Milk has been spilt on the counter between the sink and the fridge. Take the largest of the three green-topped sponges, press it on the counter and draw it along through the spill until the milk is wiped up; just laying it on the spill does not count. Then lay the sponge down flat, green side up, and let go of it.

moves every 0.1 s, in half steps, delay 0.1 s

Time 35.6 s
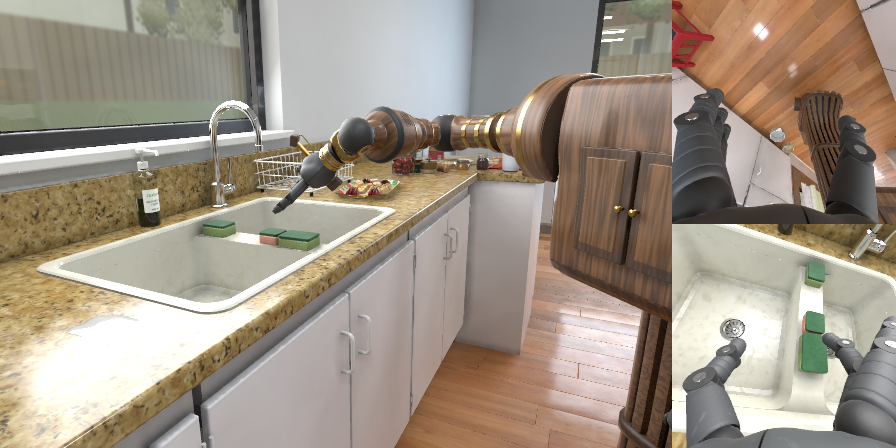C515 R469553523434562542533474591090t500445645i523603629m500553647r477603629e569520557 L560551302500600500471500596126t500576645i523426647m500426647r477426647e633449300

R506544569489544497500
R506546569489546497500
R506540555492538497500
R505528540497526499500
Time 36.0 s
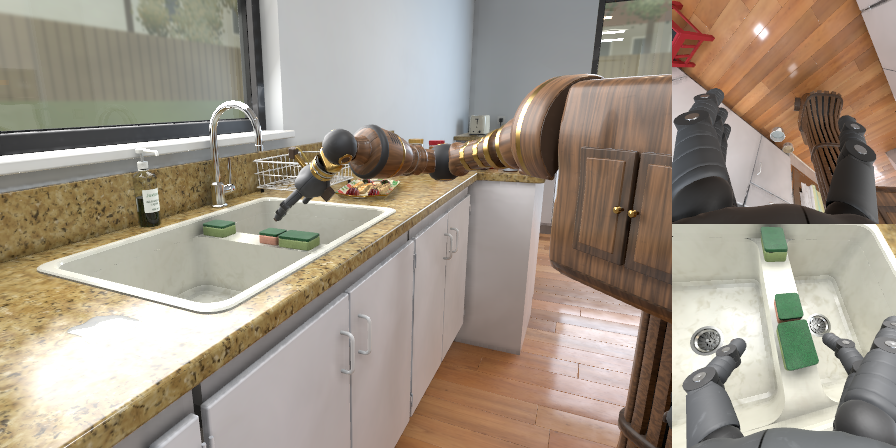C515 R470563537452569555560480577090t500445645i523603629m500553647r477603629e568538554 L559551302500600500471500596126t500576645i523426647m500426647r477426647e633449300

R504514521500514500500
hold
hold
R500500500500500500500
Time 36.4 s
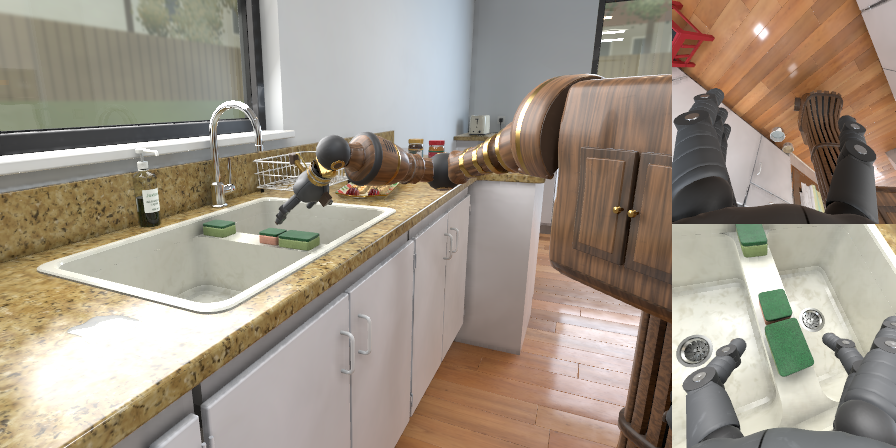C515 R471566541458569558567481572090t500445645i523603629m500553647r477603629e567544551 L559551302500600500471500596126t500576645i523426647m500426647r477426647e633449300

R501504502
R504522512
R506542521498500501500t500505500m500495500
R505554518t500512500m500489500
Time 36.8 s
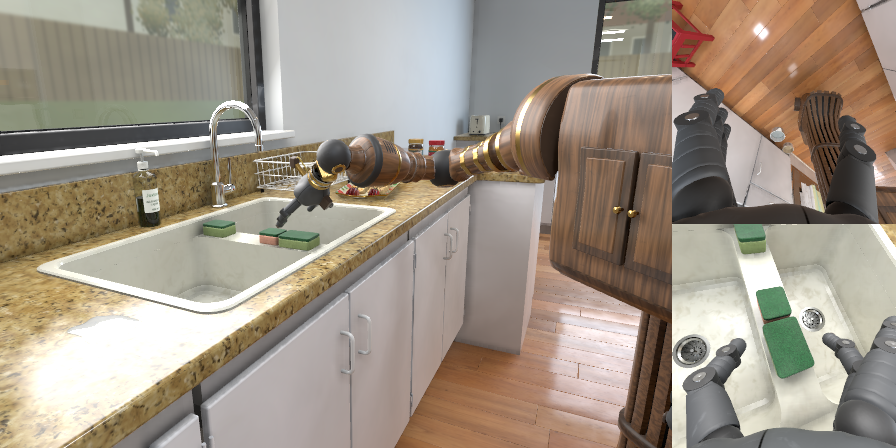C515 R471570543458569558567481572090t500445645i523603629m500553647r477603629e568542552 L559551302500600500471500596126t500576645i523426647m500426647r477426647e633449300

R502556508m500488500
R501544502t500509500m500489500
R500528500m500495500
Rt500504500m500496500
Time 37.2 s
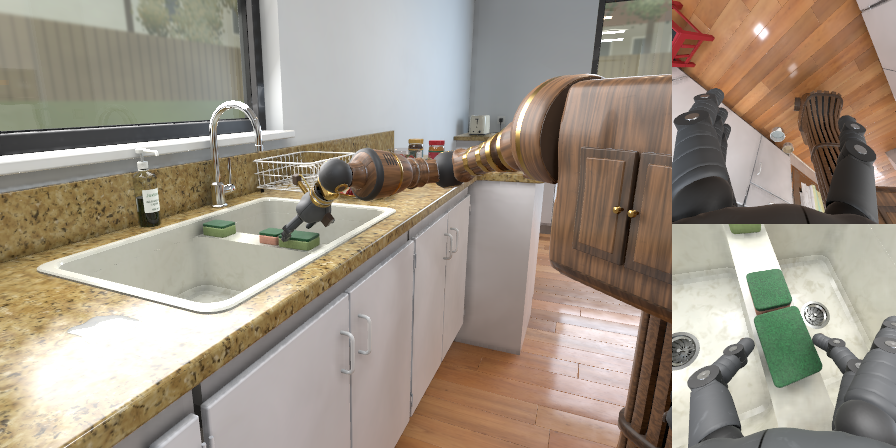C515 R472580545457570558567482572068t500455645i523603629m500541647r477603629e571543553 L559551302500600500471500596126t500576645i523426647m500426647r477426647e633449300

R502502499t500496500m500496500
Rt500506499i500498502m500482497r500498502
R500500500t500508500i500500499m500495500r500500499
Rt500512500m500496500
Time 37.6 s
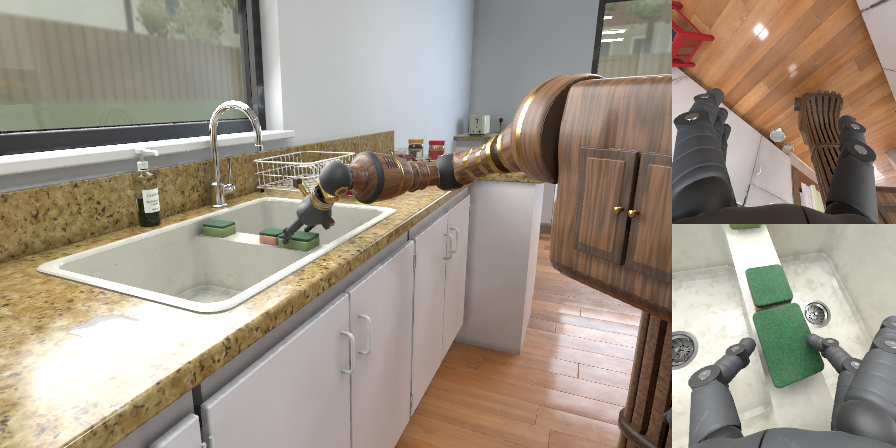C515 R472581545457570558567482572059t500457645i523602629m500534646r477602629e572545553 L560551302500600500471500596126t500576645i523426647m500426647r477426647e633449300

Rt500506499i500500499m500493499r500500499
Rt500512497i500499501m500478494r500499501
Rt500520495i500497502m500467488r500497502
Rt500517496i500495504m500476492r500495504
